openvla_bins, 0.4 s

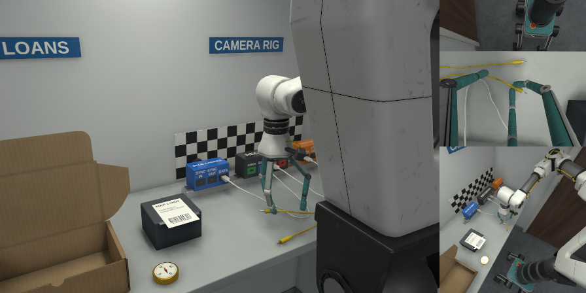R 140 155 824, 4 94 33, -100 4 1, 45, tips 0 -69 199, 8 3 201, -8 3 200. Base. Camera 481, 1 -94 -33

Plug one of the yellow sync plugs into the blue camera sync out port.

109 117 144 127 184 148 69 128 128 128 128 128 128 128 128 128 128 128 128
